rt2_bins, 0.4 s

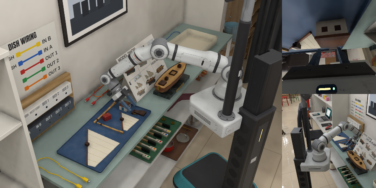R 386 435 46, -67 -32 -67, 42 -91 1, 50. Base. Camera -883 1251 1224, 67 -46 -58, -57 -82 0

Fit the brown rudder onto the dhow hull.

0 127 128 124 128 129 128 138 128 128 128
